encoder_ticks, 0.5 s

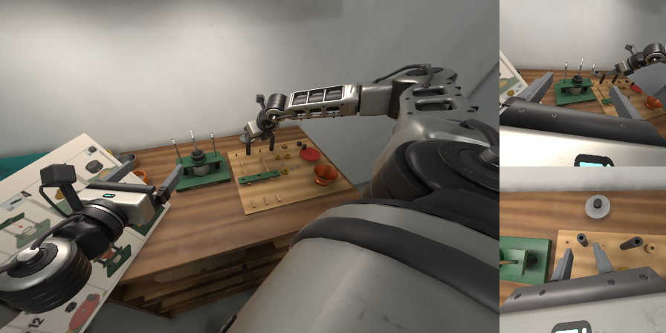R joints 91 81 -109 102 -120 45 47, 493 -456 114, 56 -12 -82, -20 -98 0, 38. L joints 84 29 -106 124 -14 -47 -81, 431 -88 241, 63 -76 -17, -77 -64 0, 106. Torso joints 404. Base. Head -44 44. Camera 99 -57 501, 52 -50 -69, -70 -72 0
3082,2974,813,3212,684,2565,2585,38,3009,2376,838,3461,1894,1515,1123,106,404,0,0,2048,1547,2548

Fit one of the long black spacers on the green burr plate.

3068,2929,779,3154,675,2514,2602,38,3001,2376,836,3458,1885,1516,1124,106,407,0,0,2048,1548,2548
